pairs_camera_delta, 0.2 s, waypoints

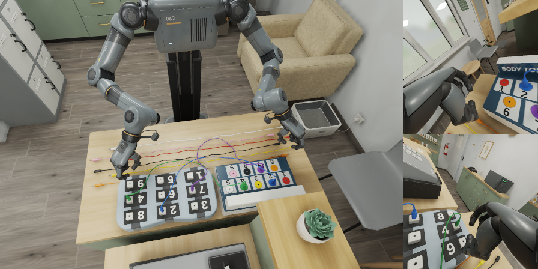R -271 144 828, 4 72 69, -63 55 -55, 9, tips 18 28 107, 26 65 109, 6 44 75, -13 40 67. L 370 46 924, 2 71 70, -87 -34 36, 10, tips 17 -28 108, 26 -65 109, 6 -44 75, -13 -40 67. Base. Camera 945, 3 -54 -84

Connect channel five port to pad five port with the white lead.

R: position x=-40 y=-35 z=+28 rotation rx=+4.5 ry=-15.3 rz=+2.9 thumb thumb_x=+0 thumb_y=+0 thumb_z=+0 index index_x=+0 index_y=+0 index_z=+0 middle middle_x=+0 middle_y=+0 middle_z=+0 ring ring_x=+0 ring_y=+0 ring_z=+0 | L: position x=+20 y=-34 z=+29 rotation rx=+7.1 ry=+13.1 rz=+0.3 grip=-1 thumb thumb_x=+0 thumb_y=+1 thumb_z=+0 index index_x=+0 index_y=+0 index_z=+0 middle middle_x=+0 middle_y=+0 middle_z=-1 ring ring_x=+0 ring_y=+0 ring_z=-1 | base forward=+0 left=+0 turn_left=+0.0
